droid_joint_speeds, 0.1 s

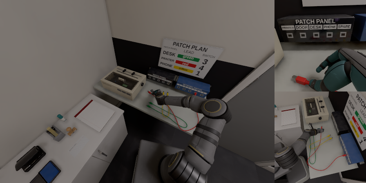R joints 32 61 55 108 32 -40 -8, 604 146 46, 42 58 -70, 81 -59 -1, 10, tips 12 23 104, 13 56 106, 6 36 62. Torso joints 524. Base. Camera 17 175 694, 65 14 -74, 21 -98 0

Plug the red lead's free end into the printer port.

[-0.31, 0.23, -0.10, -0.36, 0.03, -0.02, -0.06, 0.87, 0.000, 0.000, 0.000, 0.000, 0.000, 0.000, 0.000, 0.000, 0.000, 0.000, 0.000, 0.000, 0.00]
